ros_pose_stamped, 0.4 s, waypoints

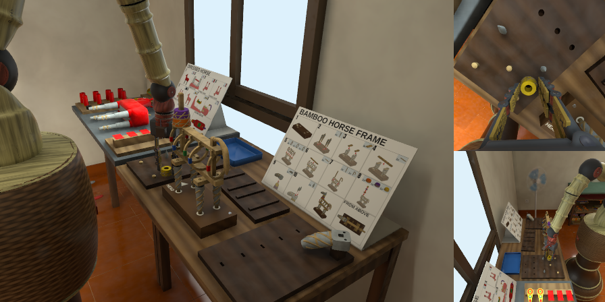R 484 194 770, -1 0 -100, 74 -68 0, 44. Base. Camera 109 -818 1320, 48 77 -42, 86 -52 2
pose: {position: {x: 0.4841, y: 0.1940, z: 0.7695}, orientation: {x: -0.915, y: -0.403, z: 0.003, w: 0.001}}
gripper: {position: 0.0439}
base: {forward: 0.0000, left: 0.0000, turn_left: 0.000}

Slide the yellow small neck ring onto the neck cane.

pose: {position: {x: 0.4836, y: 0.1946, z: 0.7738}, orientation: {x: -0.915, y: -0.403, z: 0.002, w: 0.001}}
gripper: {position: 0.0352}
base: {forward: 0.0000, left: -0.0001, turn_left: 0.000}
